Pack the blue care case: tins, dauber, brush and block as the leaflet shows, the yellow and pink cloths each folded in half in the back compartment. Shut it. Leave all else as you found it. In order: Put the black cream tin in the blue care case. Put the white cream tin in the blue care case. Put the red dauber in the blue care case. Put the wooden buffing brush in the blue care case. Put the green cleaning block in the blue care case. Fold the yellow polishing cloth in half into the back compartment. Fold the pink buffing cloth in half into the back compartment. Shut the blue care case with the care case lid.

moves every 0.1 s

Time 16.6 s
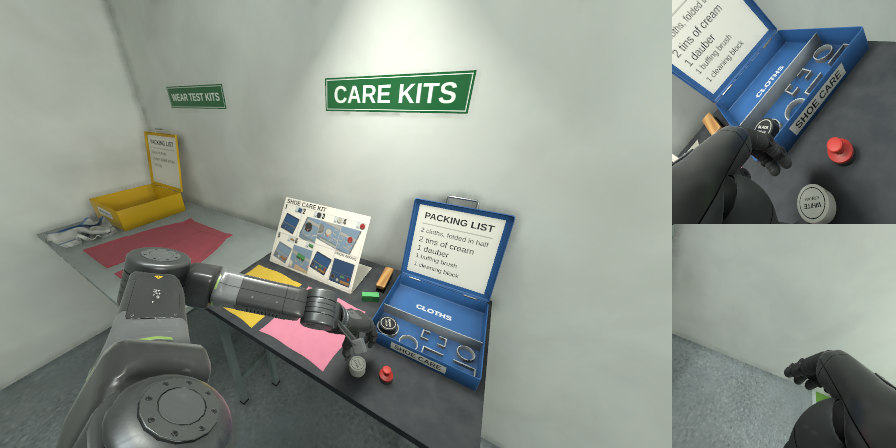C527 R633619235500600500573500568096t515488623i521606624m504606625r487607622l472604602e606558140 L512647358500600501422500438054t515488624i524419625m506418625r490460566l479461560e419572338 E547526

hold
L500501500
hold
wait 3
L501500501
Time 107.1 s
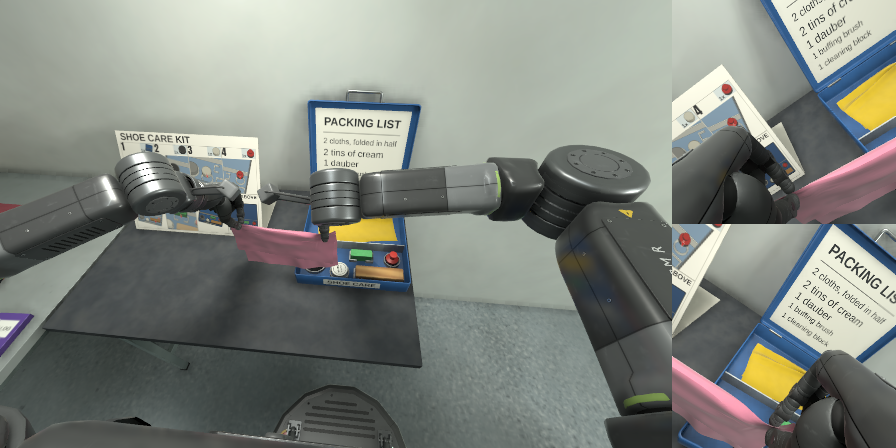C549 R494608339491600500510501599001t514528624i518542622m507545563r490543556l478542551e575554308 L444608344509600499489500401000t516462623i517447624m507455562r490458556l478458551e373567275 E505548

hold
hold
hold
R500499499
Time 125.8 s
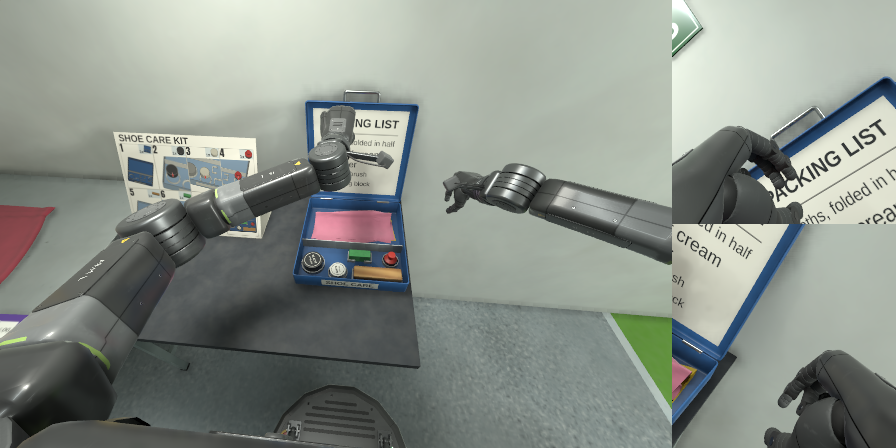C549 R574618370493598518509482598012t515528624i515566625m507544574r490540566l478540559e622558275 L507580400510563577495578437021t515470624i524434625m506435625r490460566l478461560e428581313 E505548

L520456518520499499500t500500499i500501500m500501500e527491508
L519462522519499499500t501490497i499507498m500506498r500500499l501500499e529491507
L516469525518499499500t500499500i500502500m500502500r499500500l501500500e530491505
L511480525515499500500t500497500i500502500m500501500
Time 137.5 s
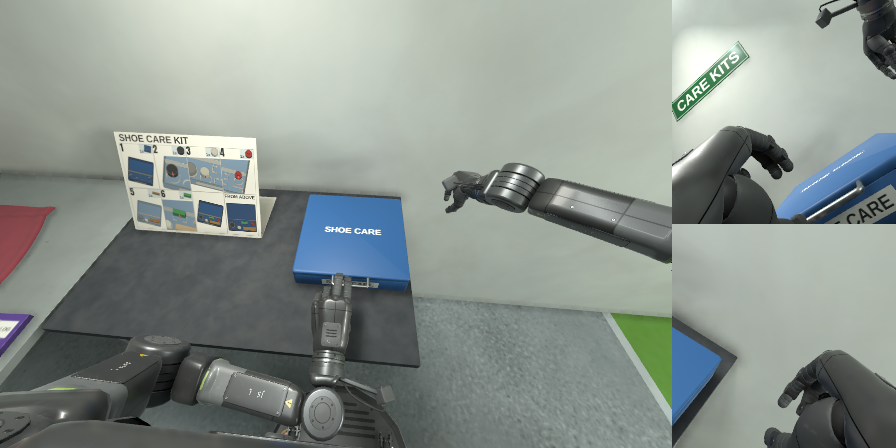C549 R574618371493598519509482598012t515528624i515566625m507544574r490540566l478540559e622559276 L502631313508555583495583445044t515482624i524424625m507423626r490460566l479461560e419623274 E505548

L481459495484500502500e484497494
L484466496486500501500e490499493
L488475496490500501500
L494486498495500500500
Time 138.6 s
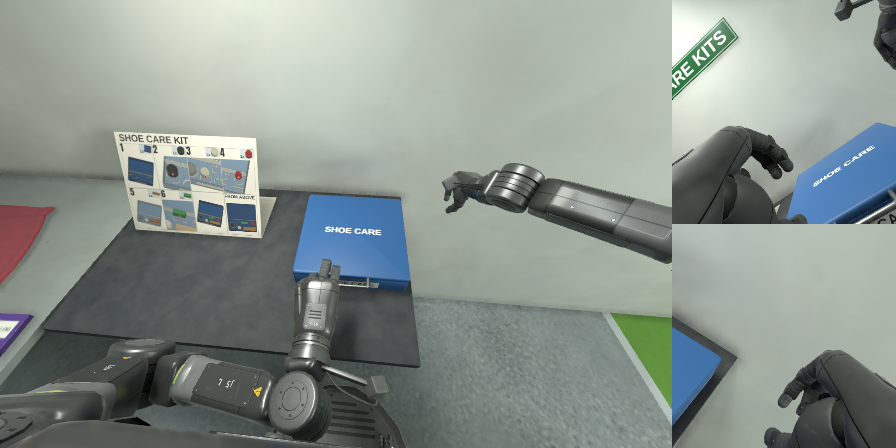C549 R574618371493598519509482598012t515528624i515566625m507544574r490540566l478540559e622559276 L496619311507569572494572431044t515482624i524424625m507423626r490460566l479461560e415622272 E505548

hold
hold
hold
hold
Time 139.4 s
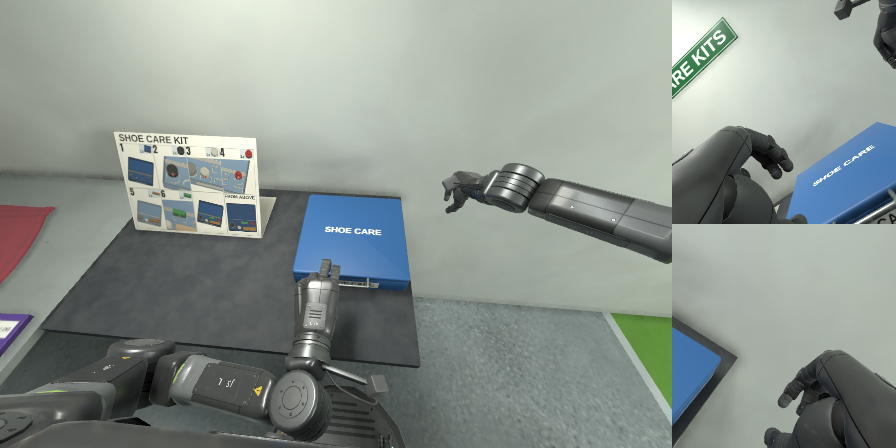C549 R574618371493598519509482598012t515528624i515566625m507544574r490540566l478540559e622559275 L496620311507569572494572431044t515482624i524424625m507423626r490460566l479461560e415622272 E505548

hold
hold
hold
hold
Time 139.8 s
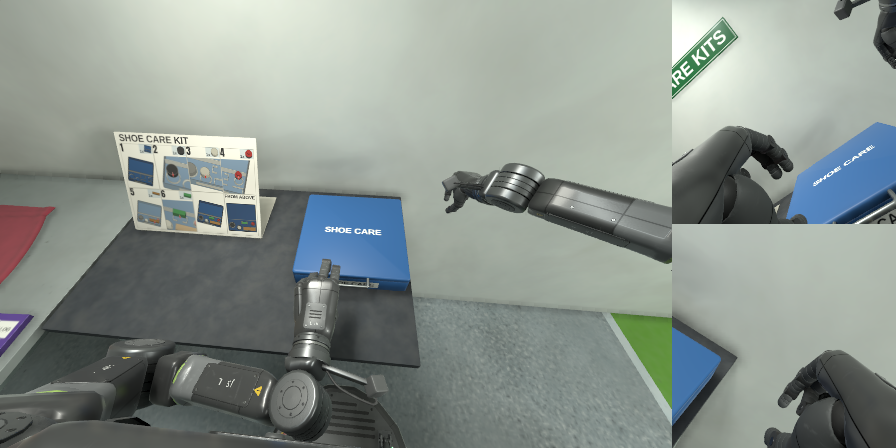C549 R574618371493598519509482598012t515528624i515566625m507544574r490540566l478540559e622559275 L496620311507569572494572431044t515482624i524424625m507423626r490460566l479461560e415622272 E505548

done
